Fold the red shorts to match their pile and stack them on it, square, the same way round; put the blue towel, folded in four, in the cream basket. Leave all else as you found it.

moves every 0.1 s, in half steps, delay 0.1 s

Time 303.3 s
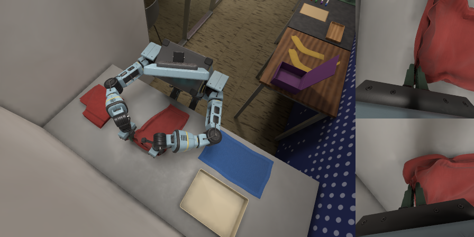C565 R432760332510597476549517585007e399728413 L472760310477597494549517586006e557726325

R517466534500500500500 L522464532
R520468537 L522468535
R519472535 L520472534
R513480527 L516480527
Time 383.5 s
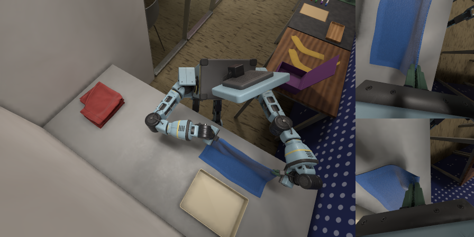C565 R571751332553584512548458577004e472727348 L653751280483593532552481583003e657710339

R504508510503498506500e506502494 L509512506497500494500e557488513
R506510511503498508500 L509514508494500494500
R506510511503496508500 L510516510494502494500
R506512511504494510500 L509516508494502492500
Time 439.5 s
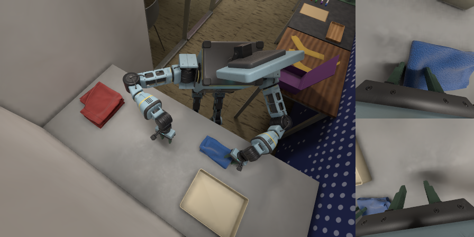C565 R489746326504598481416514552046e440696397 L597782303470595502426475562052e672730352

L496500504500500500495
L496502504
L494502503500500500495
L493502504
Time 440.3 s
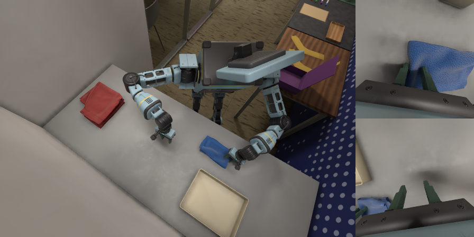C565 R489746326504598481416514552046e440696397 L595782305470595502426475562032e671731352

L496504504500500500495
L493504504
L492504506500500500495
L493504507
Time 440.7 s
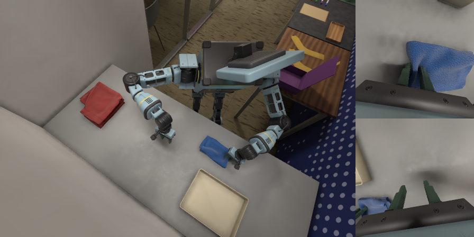C565 R489746326504598481416514552046e440696397 L594782306469595502426475562023e671731352

L496504504500500500495
hold
L500506500501500499495
hold
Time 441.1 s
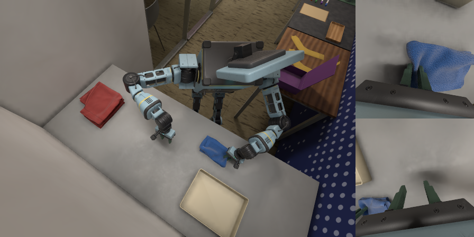C565 R489746326504598481416514552046e440696397 L593781306469595502426474562015e670731352

L501508501499500499496
hold
L501508501501500499496
hold
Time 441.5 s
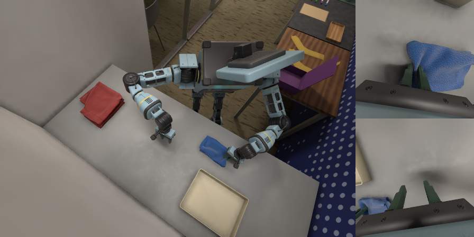C565 R489746326504598481416514552046e440696397 L592781307469595502426475562013e670731352

hold
L500498500499500499500
L499492501497498497500
L497480503497498494497
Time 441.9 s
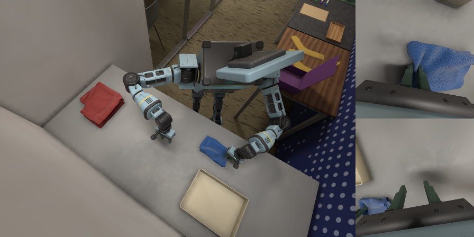C565 R489746326504598481416514552046e440696397 L592781307470595502426475562011e670731352

L496466504496496493497
L492458506496496493497
L492456506496498493497
L492456506496498493500
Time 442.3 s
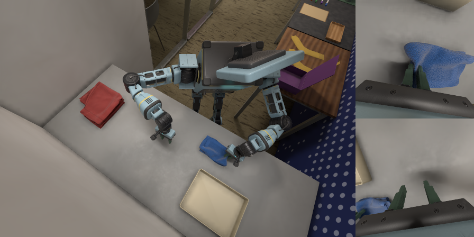C565 R489746326504598481416514552046e440696397 L591775308474597498423480561010e669728350

L493458504494496494500
L494468503496496496500
L497478503
L499490501500500497500
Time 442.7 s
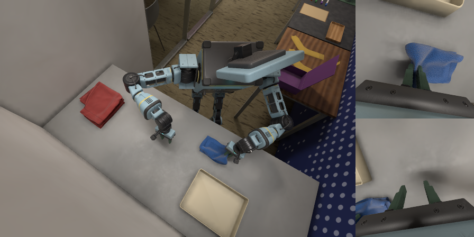C565 R489746326504598481416514552046e440696397 L590766309478597495421486560010e668724348

hold
hold
hold
hold
L497496500
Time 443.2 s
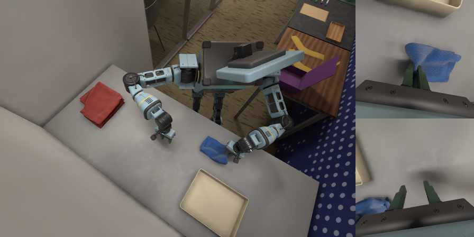C565 R489746326504598481416514552046e440696397 L589765309479598495421486560010e667723348

L496492501497498500500
L490484504
L486476506496496499500
L480464509496496499500
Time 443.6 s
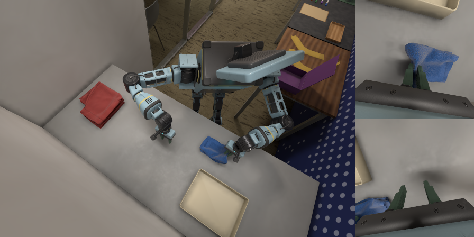C565 R489746326504598481416514552046e440696397 L588763309479598493421487559010e667722347

L477458509494494497500
L475452509494494497500e479470488
L475448509494494497500e479464488
L477446506491494497500
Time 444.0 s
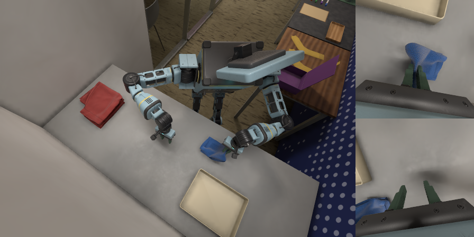C565 R489746326504598481416514552046e440696397 L583753311481597488418491557010e663718345

L482446504491494497500
L486446500493492499500
L491444497494492497500
L494444494493490499500
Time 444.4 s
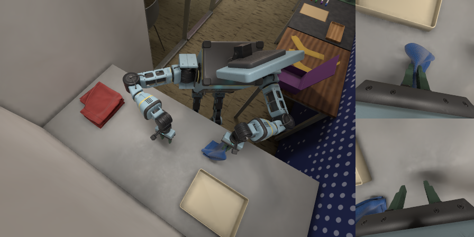C565 R489746326504598481416514552046e440695397 L579742311483597482415495553010e659711343

L497444492493488499500
L497444489494486500500
L494444486493484502500
L494444483493484502500
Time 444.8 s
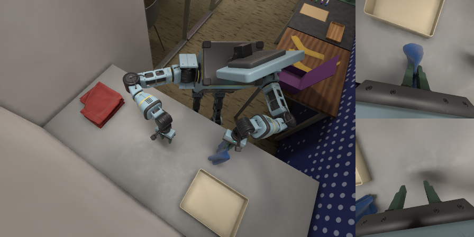C565 R489746326504598481416514552046e440695397 L578730309486596476411498545010e656704342

L493444482493486502500e483456497
L493446482494488500500e489446500
L494452483494488500500e494444503
L496458484494490500500e492460503
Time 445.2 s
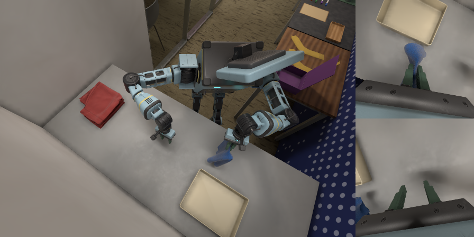C565 R489746326504598481416514552046e440696397 L577718305488595470407499536010e652695341

L497468489496492501500e490476502
L497478492497494500500e490484502
L497488494e493490502
L500494497500498500500
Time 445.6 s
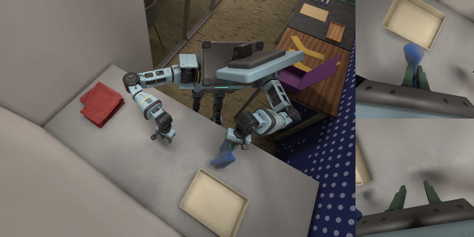C565 R489746326504598481416514552046e440696397 L576712303490594467405500531010e651688342

hold
hold
L500500500
hold
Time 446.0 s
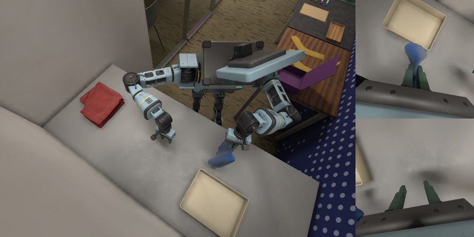C565 R489746326504598481416514552046e440695397 L576711303490594467405500531010e650688342

hold
hold
B501501498
B506505490
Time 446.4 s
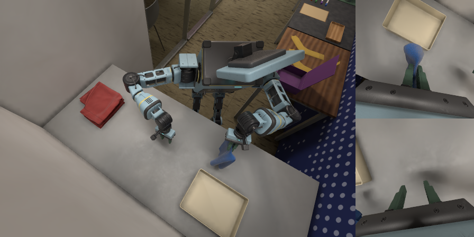C565 R489746326504598481416514552046e440695397 L576712303490594467405500531010e650688342

B514512477
B523520462
B531526451
B536529443
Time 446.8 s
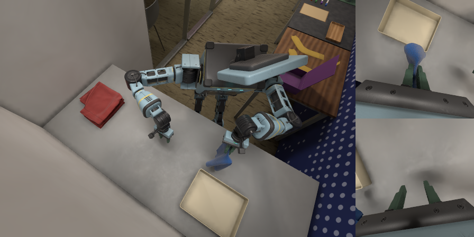C565 R486746327503598480420514559046e442695401 L571711297487594468408500539010e649688333

B537530441
B536529442
B532526448
B526521458
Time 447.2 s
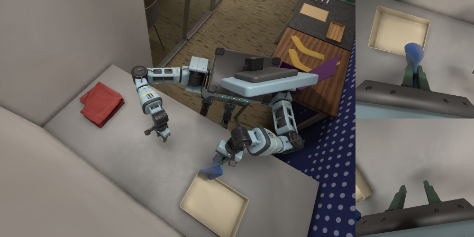C565 R481746330499598480432514572046e450695410 L560712285482594471416500554010e642688307

B518515471
B509508485
hold
hold
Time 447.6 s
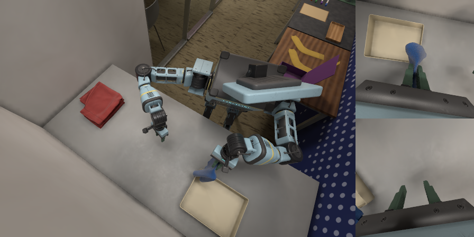C565 R479746331498598481437514577046e455695414 L554712280480594473420500560010e636688294

hold
hold
hold
hold
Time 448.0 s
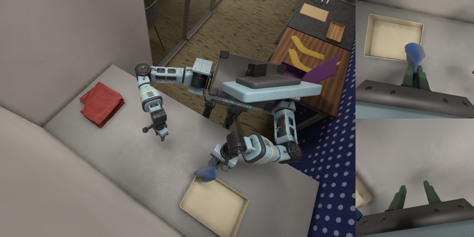C565 R479746331498598481437514577046e455695414 L554712281480594472420500559010e636688294

hold
hold
hold
hold
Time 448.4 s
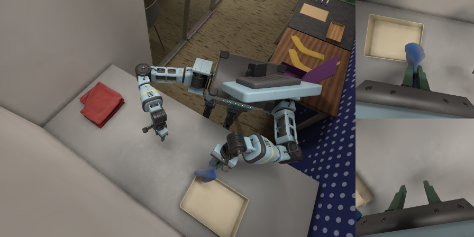C565 R479746331498598481437514577046e455695414 L554712281480594472420500560010e636688294

hold
hold
hold
hold
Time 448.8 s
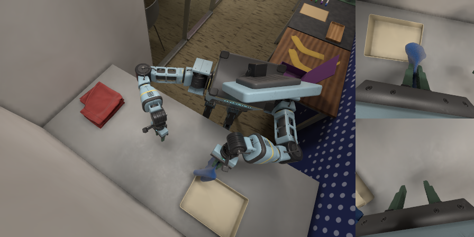C565 R479746331498598481437514577046e455695414 L554712281480594472420500560010e636688294

hold
hold
hold
hold
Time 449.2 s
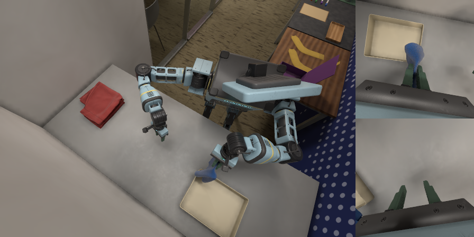C565 R479746331498598481437514577046e455695414 L554712281480594472420500560010e636688294

hold
hold
hold
hold
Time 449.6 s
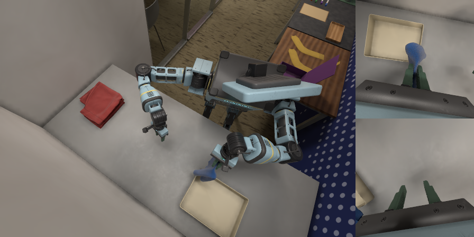C565 R479746331498598481437514577046e455695414 L554712281480594472420500560010e636688294

hold
hold
hold
hold
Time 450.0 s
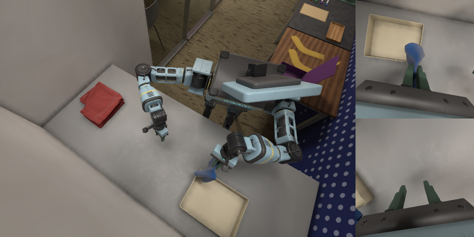C565 R479746331498598481437514577046e455695414 L554712281480594472420500560010e636688294

hold
hold
hold
hold
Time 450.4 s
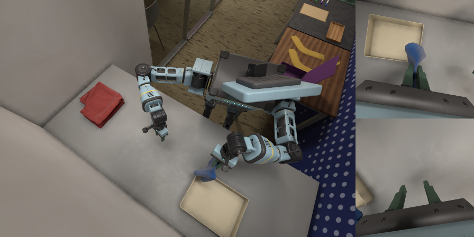C565 R479746331498598481437514577046e455695414 L554712281480594472420500560010e636688294

hold
hold
hold
hold
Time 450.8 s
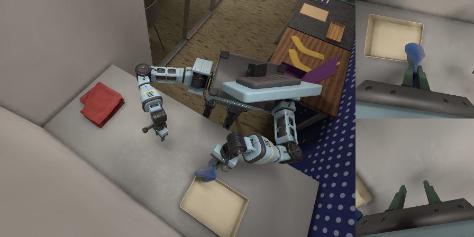C565 R479746331498598481437514577046e455695414 L554712281480594472420500560010e636688294

hold
hold
hold
hold
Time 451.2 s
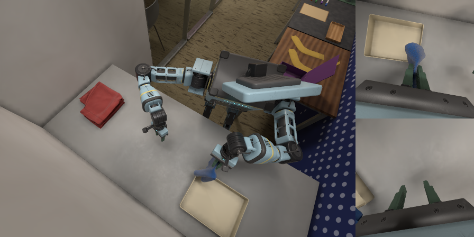C565 R479746331498598481437514577046e455695414 L554712281480594472420500560010e636688294

hold
hold
L499500496
L496500490
L494500486
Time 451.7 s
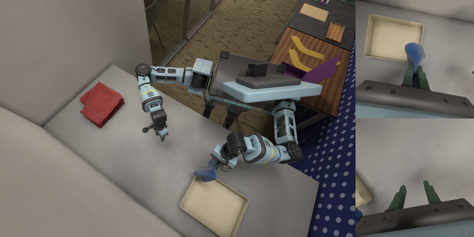C565 R479746331498598481437514577046e455695414 L554712280480594472420500560010e636688294

L493500482
L493500476501502501500
L490498470
L488500466501500501500
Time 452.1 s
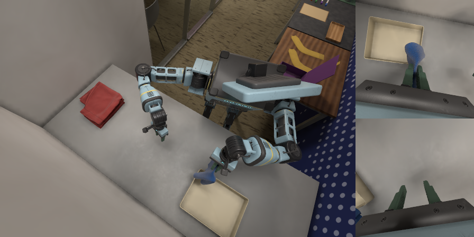C565 R479746331498598481437514577046e455695414 L552712276479594473420500560010e635688294

L487500462501500501500
L485502455
L484500454501500501500
L484502454
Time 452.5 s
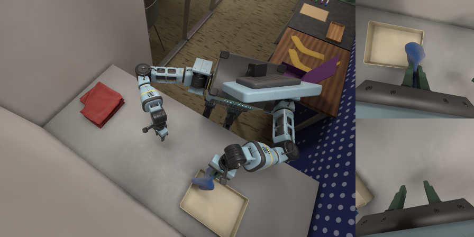C565 R479746331498598481437514577046e455695414 L550712268479594474420498560010e632687296

L484502454503502503500
L485504455504502501500
L487504459
L490506465503500503500
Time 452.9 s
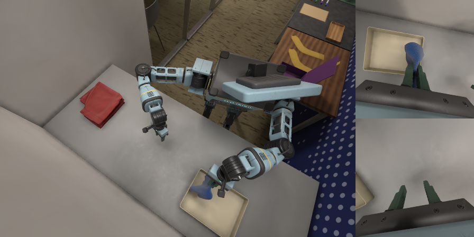C565 R479746331498598481437514577046e455695414 L547712258478595477420496560010e626686298

L494506472503500503500
L498508482503502503500
L501514490504502501500
L503530494506502503500
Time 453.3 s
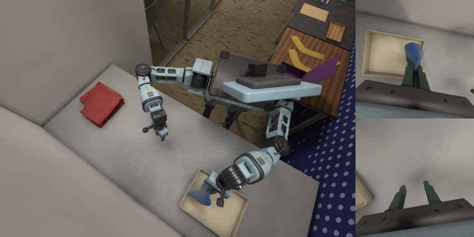C565 R479746331498598481437514577046e455695414 L545714252477595479420494560010e621685300

L500546497507502504500
L503558497509502503500
L504558499509502503500
L507550496509502503500e515524493
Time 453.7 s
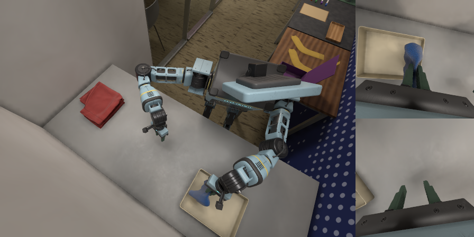C565 R479746331498598481437514577046e455695414 L546723251475595484421489560010e622691299

L513538493509502503500
L524528484509502503500
L535524478509502503500
L544520473509502503500
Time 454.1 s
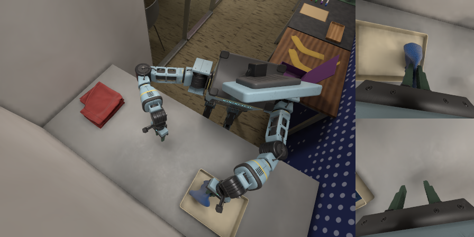C565 R479746331498598481437514577046e455695414 L549732249473596490422484561010e625696297

L544520473509502503500
L541520473507502504500
L538522475506502506500
L536524477
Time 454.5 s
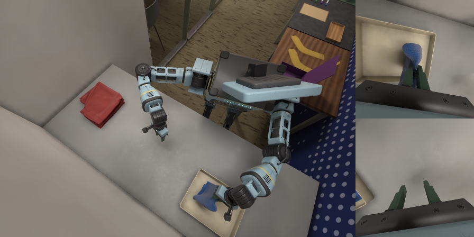C565 R479746331498598481437514577046e455695414 L558736244471596496423479561010e631699295

L536524477504500504500
L534524477503500506500
L536528477503502506500
L534530480503502503500
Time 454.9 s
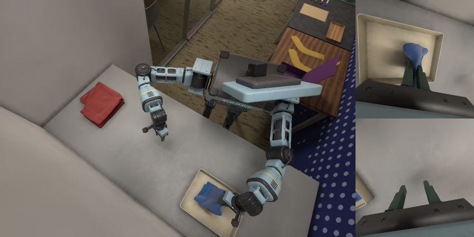C565 R479746331498598481437514577046e455695414 L566742239467595498424475560010e637703293

L531530480503500503500
L529532481503500503500
L528532483
L524532484503502503500
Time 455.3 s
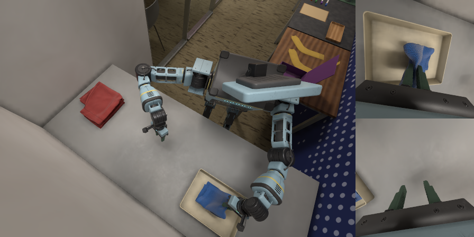C565 R479746331498598481437514577046e455695414 L573748234465594500425472560010e640706293

L521530487
L517526488
L515524490
L514520491500500503500
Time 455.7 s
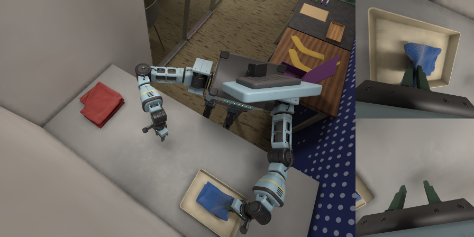C565 R479746331498598481437514577046e455695414 L577755231464593501426471561010e642709293

L513518493
L508514494501500501500
L507512496
L504508496
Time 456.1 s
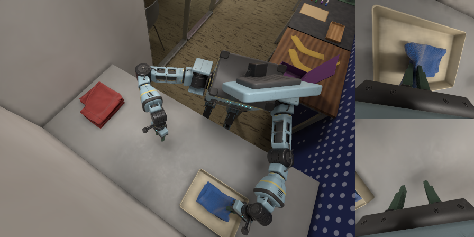C565 R479746331498598481437514577046e455695414 L580759230464593502426470560010e642711293

L506506497
hold
L500502500
hold
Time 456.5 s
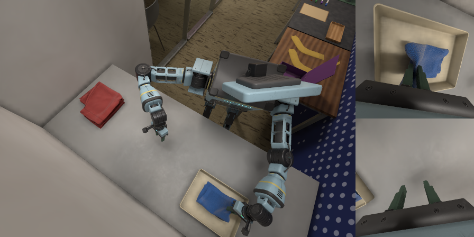C565 R479746331498598481437514577046e455695414 L581760229463593502426470561010e642711293

hold
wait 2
L503502500
L504506499
L508514494501500501500
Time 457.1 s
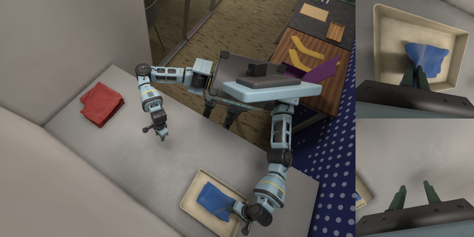C565 R479746331498598481437514577046e455695414 L581760229464593502426470561010e642711293

L511520494
L513524493501500501500
L513524493
L511526494500502503500
